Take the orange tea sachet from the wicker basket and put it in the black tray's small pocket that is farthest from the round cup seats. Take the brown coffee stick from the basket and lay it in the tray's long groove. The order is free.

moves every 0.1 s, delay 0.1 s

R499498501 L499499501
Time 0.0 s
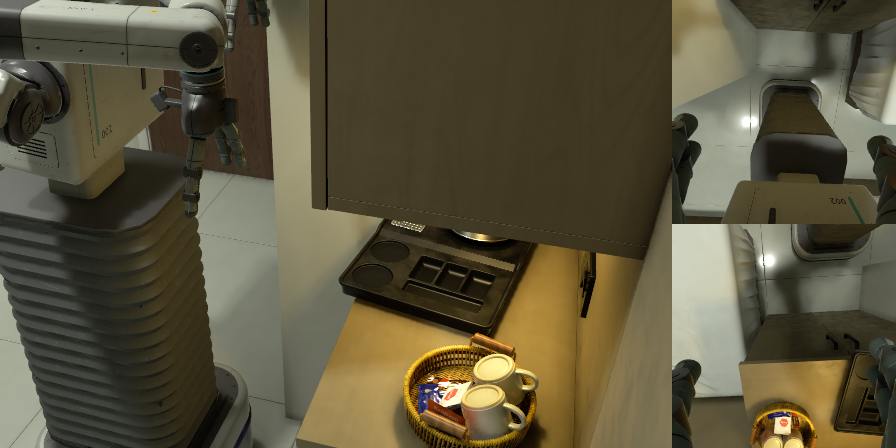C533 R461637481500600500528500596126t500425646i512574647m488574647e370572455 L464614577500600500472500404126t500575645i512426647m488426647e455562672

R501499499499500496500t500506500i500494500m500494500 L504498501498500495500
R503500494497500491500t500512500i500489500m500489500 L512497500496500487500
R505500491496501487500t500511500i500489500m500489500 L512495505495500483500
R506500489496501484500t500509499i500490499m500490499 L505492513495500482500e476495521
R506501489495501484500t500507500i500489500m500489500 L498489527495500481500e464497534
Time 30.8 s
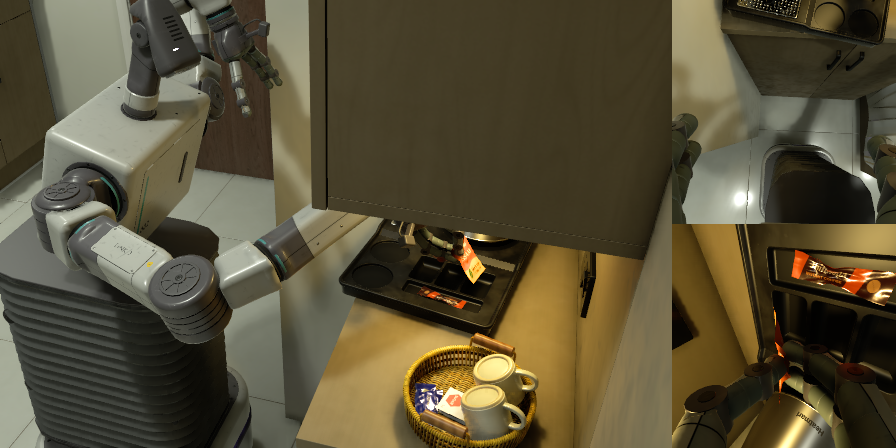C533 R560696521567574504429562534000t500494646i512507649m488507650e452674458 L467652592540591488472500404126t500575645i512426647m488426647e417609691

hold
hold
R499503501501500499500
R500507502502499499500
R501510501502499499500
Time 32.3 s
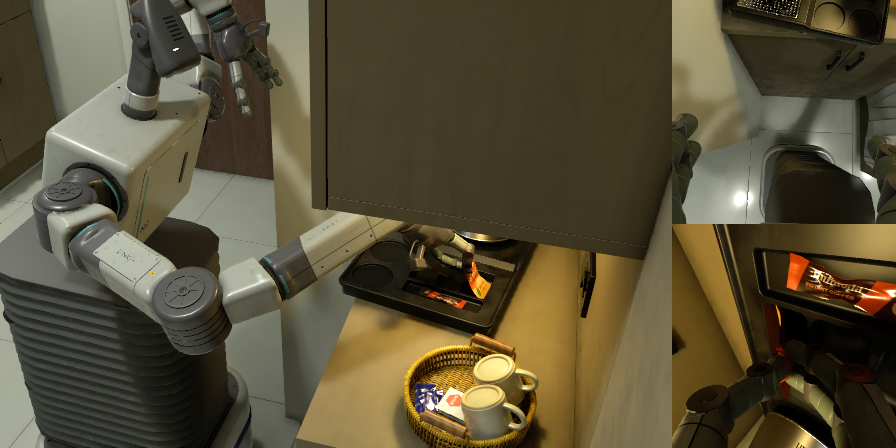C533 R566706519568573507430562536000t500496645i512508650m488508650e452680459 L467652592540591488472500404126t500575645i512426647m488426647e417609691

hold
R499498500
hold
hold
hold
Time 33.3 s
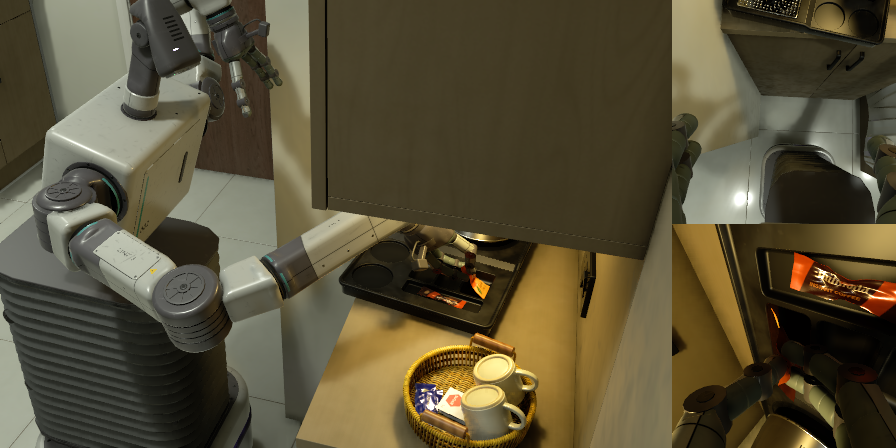C533 R566705519568573507430562536000t500493645i512507647m488507648e452678459 L467652592540591488472500404126t500575645i512426647m488426647e417609691

R499496500t500491500m500509499
R497494501t500496500i500504500m500505500
R495492502m500502500
R491488504
R486483505t500497500i500503500m500503500
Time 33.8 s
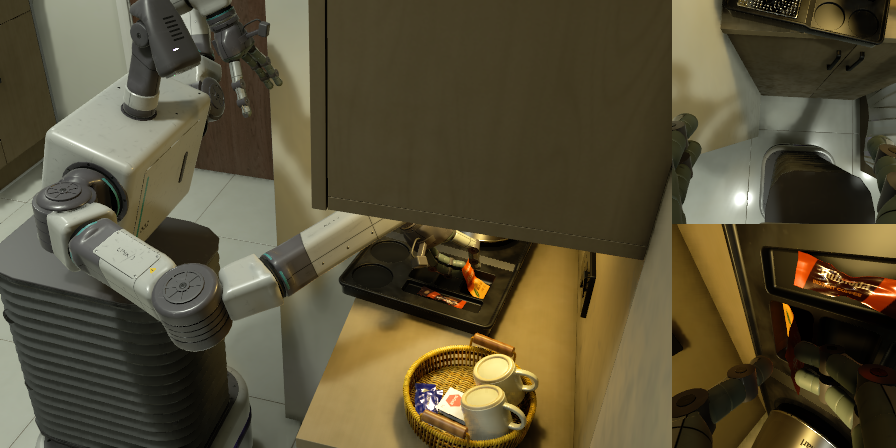C533 R565703519568573507430562536017t500483646i512516646m488516646e452677458 L467652592540591488472500404126t500575645i512426647m488426647e417609691

R479479504t500492500i500509500m500509500
R473477503t500487500i500514500m500514500
R469476503t500489500
R468476502
R474480502
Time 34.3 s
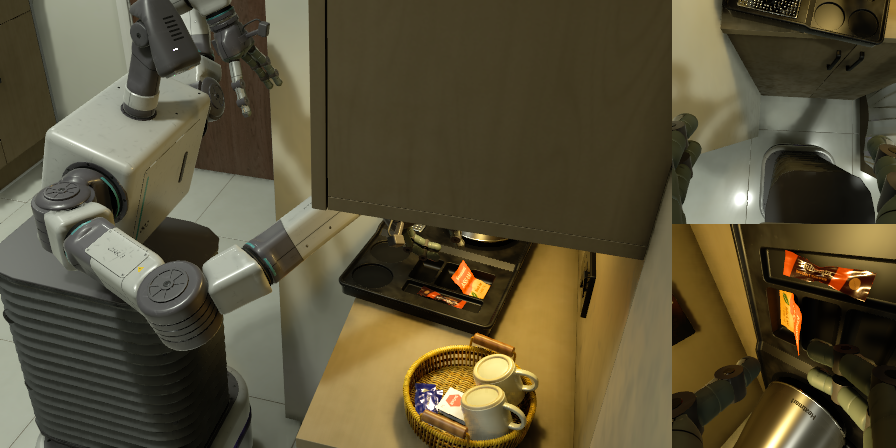C533 R554693521568573507430562536040t500471646i512528647m488528647e448674454 L467652592540591488472500404126t500575645i512426647m488426647e417609691

R483487501
R492493501
hold
hold
hold
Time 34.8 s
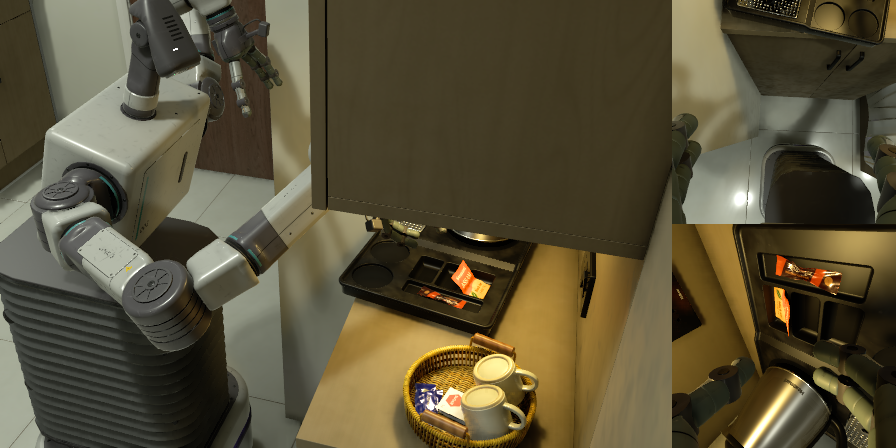C533 R546687522568573507430562536045t500469646i512530647m488531646e445671452 L467652592540591488472500404126t500575645i512426647m488426647e417609691

hold
hold
hold
hold
hold
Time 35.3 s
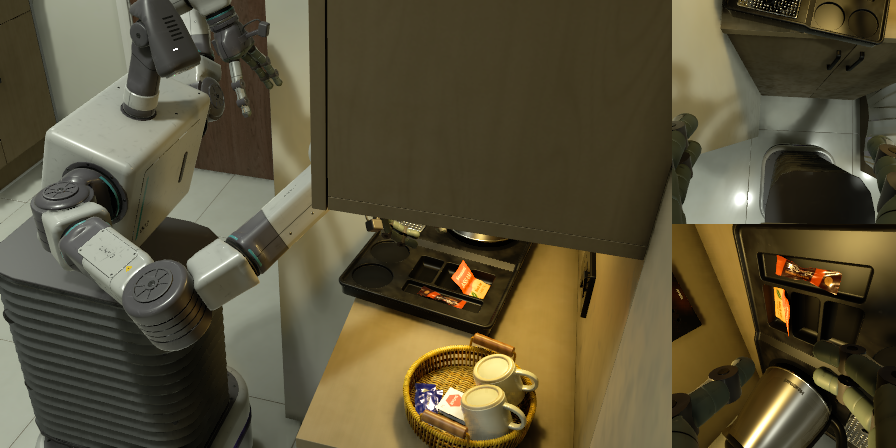C533 R546687522568573507430562536045t500469646i512530647m488531646e445671452 L467652592540591488472500404126t500575645i512426647m488426647e417609691

hold
hold
hold
hold
hold
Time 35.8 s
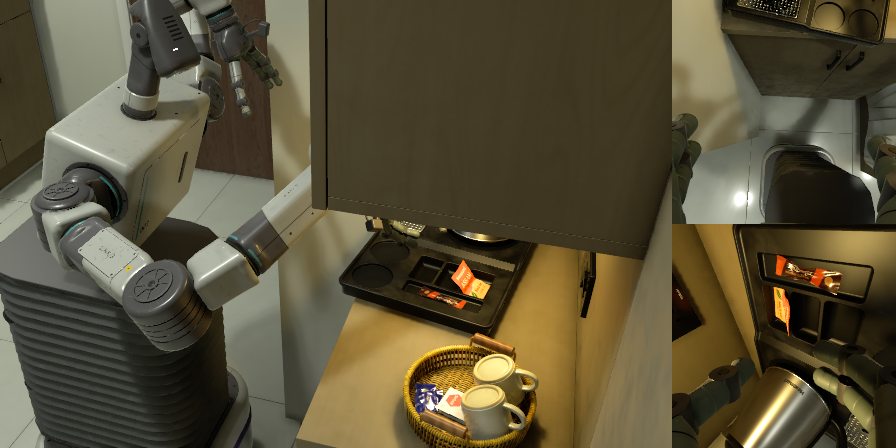C533 R546687522568573507430562536045t500469646i512530647m488531646e445671452 L467652592540591488472500404126t500575645i512426647m488426647e417609691

done
